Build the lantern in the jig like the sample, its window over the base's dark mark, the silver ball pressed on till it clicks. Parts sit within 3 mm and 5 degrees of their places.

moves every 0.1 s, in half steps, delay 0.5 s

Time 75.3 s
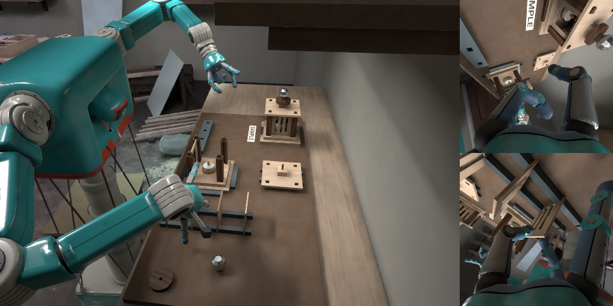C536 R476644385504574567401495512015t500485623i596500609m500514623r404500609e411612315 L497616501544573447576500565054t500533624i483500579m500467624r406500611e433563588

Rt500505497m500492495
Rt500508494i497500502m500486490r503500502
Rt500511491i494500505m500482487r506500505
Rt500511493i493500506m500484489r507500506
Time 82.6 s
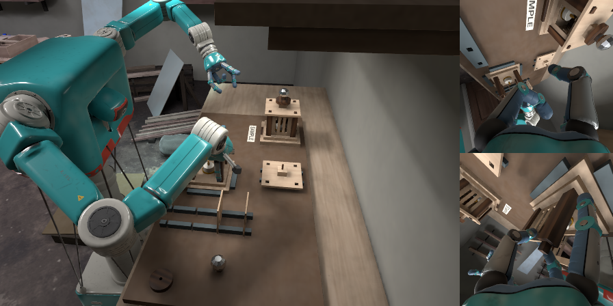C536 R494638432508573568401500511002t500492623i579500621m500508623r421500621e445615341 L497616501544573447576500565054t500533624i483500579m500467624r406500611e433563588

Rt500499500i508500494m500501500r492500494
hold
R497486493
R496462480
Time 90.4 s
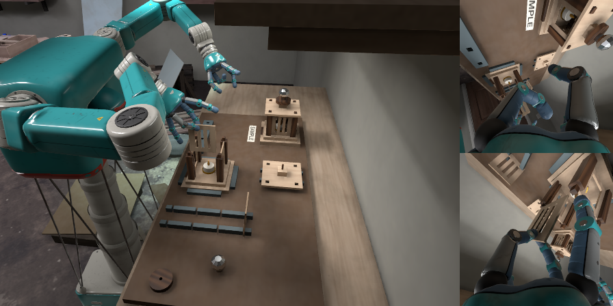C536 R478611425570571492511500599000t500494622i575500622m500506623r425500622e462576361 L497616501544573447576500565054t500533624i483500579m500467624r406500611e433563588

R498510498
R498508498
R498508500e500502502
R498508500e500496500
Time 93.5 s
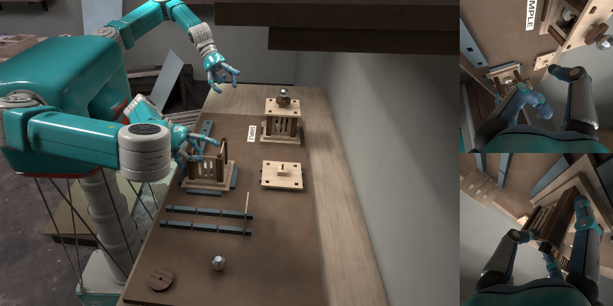C536 R478638425570571494511498599000t500493623i575500622m500506623r425500622e462585361 L497616501544573447576500565054t500533624i483500579m500467624r406500611e433563588

Ri511500493r489500493
hold
Ri505500496r494500496
Ri505500496r495500496
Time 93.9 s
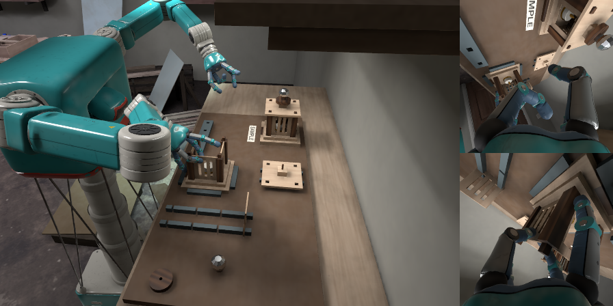C536 R478638425570571494511498599008t500489623i576500622m500510623r424500622e462585361 L497616501544573447576500565054t500533624i483500579m500467624r406500611e433563588

hold
Rr495500496
R492482500i503500497r495500496
R477458498500498500500i503500497e501468504
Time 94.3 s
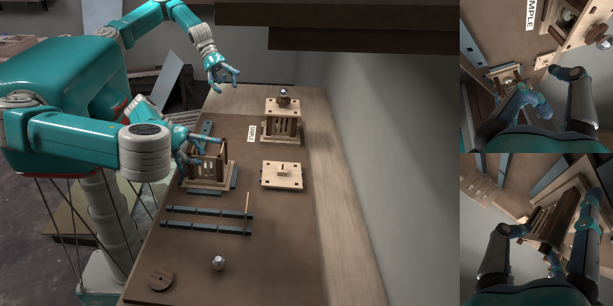C536 R478638425570571494511498599026t500480623i588500615m500520623r412500616e462585361 L497616501544573447576500565054t500533624i483500579m500467624r406500611e433563588

R479450488500488500500e490446478
R501460471500474500500
R517474462500470502500e454480409
R518486468500474502500e455528417
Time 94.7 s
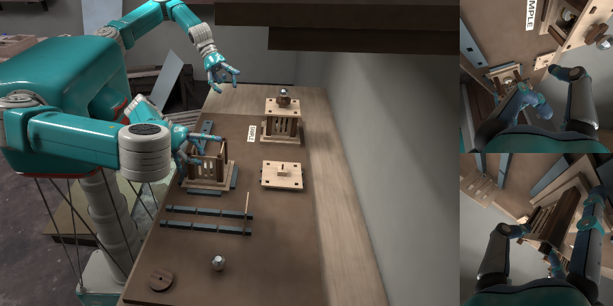C536 R478638425570571494511498599027t500480623i591500613m500520623r407500612e462585361 L497616501544573447576500565054t500533624i483500579m500467624r406500611e433563588

R516490477500478500500e458592431
R514492477500482500500e458594439
R518492468500480500500e449544438
R523494463500470500500
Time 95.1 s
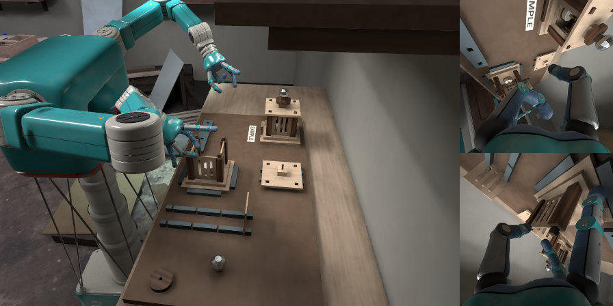C536 R476630423570571501501498600027t500480623i590500614m500520623r404500609e459576354 L497616502544572447576500565054t500533624i483500579m500467624r406500611e433563588

R529494458498464500500
R532492453498462500500
R531496451500460500500
R532496453500460502500
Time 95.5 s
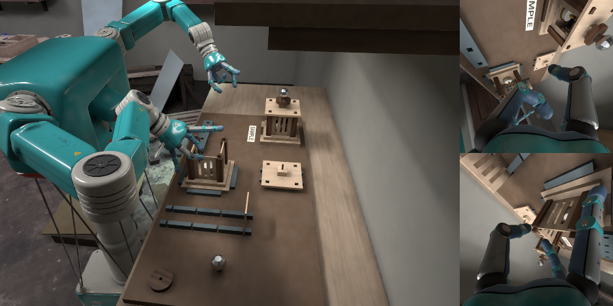C536 R480628417568572513484497599027t500480623i590500614m500520623r404500609e450589338 L497616502544573447576500565054t500533624i483500579m500467624r406500611e433563588

R532496453500460502500
R532496453500460500500
R532496453500460500500
R532496453500460500500
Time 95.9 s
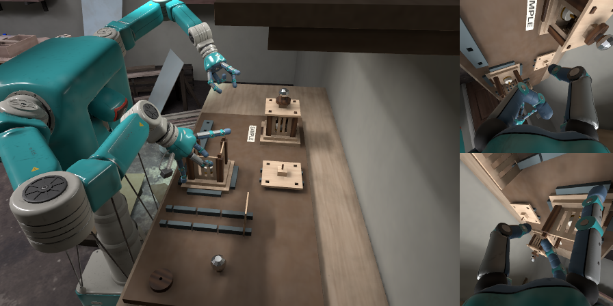C536 R486627408562573529460498592027t500480623i590500614m500520623r404500609e435585323 L497616501544573447576500565054t500533624i483500579m500467624r406500611e433563588

R532498455500460500500
R532500455500460502500
R532502455498460502500
R532504457500460500500
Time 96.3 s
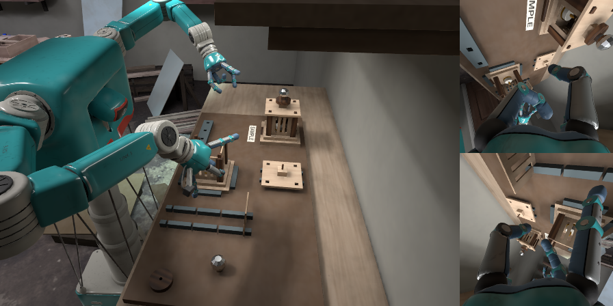C536 R493627398550573546436496576027t500480623i590500614m500520623r404500609e423578316 L497616501544573447576500565054t500533624i483500579m500467624r406500611e433563588

R530506457500460500500
R530508455500460500500
R529514460500464500500
R526524475500470498500
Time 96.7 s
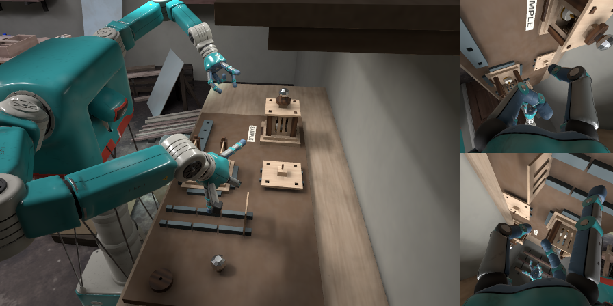C536 R500627388535573558417495555027t500480623i590500614m500520623r404500609e422580316 L497616501544573447576500565054t500533624i483500579m500467624r406500611e433563588

R518530490498478498500
R509530504
R502524510
R497512507500500500500
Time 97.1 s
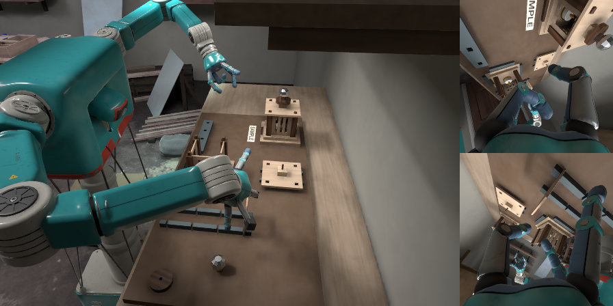C536 R507629379515573566404494528027t500480623i590500614m500520623r404500609e430587320 L497616501544573447576500565054t500533624i483500579m500467624r406500611e433563588

hold
hold
R499508506t500504501i506500495m500495500e502498502
R498520513
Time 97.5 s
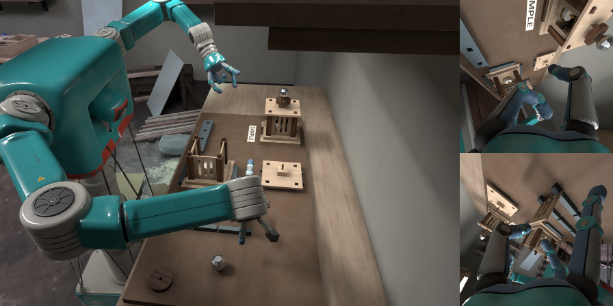C536 R511635376504574568401495512027t500480623i590500614m500520623r404500609e437592326 L497616501544573447576500565054t500533624i483500579m500467624r406500611e433563588

R499526516t500504500m500495500
R499526516t500506500m500495500
R499520515t500506500m500495500
R498514511i501500499m500495500
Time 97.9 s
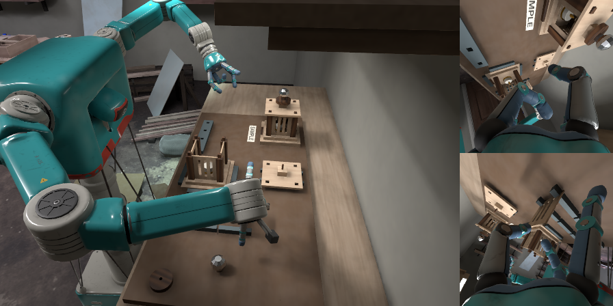C536 R511637377504574568401495512027t500480623i590500614m500520623r404500609e438593326 L497616501544573447576500565054t500533624i483500579m500467624r406500611e433563588

R499506504t500505500m500494500
Rt500506500m500494500
Rm500494500
Rt500506500m500494500
